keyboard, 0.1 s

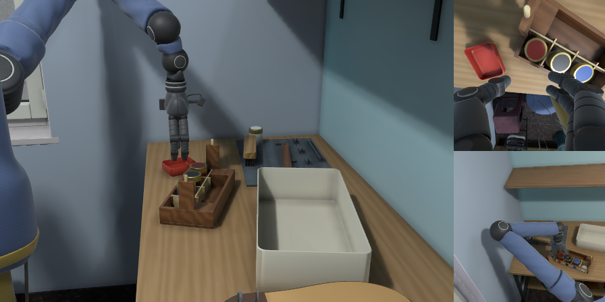R -151 489 1362, -1 100 -2, 18 -1 -98, 71, tips 0 -47 177, 15 46 178, -15 46 178. Base. Camera 616, 0 34 94, 100 1 0

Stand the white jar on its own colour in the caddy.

> d2 w28 e4
